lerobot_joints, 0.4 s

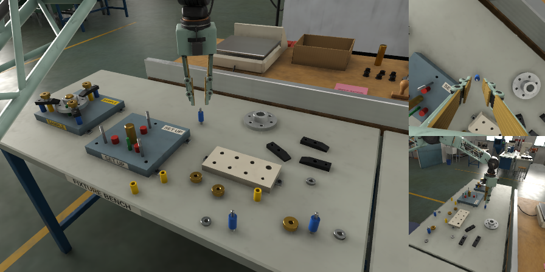R joints -15 62 51 1 67 -18, 1034 275 114, -2 1 -100, 54 -84 -1, 36. Torso joints 159. Base. Camera 287 -204 579, 69 43 -58, 50 -86 -5
{"j1.pos": -15.1, "j2.pos": 62.3, "j3.pos": 51.2, "j4.pos": 0.6, "j5.pos": 67.3, "j6.pos": -17.7, "grip.pos": 21, "t1.pos": 158.6, "forward.pos": 0.0, "left.pos": 0.0, "turn_left.pos": 0.0}

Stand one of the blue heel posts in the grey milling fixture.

{"j1.pos": -15.3, "j2.pos": 62.0, "j3.pos": 52.6, "j4.pos": 0.2, "j5.pos": 65.3, "j6.pos": -17.5, "grip.pos": 21, "t1.pos": 158.7, "forward.pos": 0.1, "left.pos": 0.2, "turn_left.pos": 0.0}
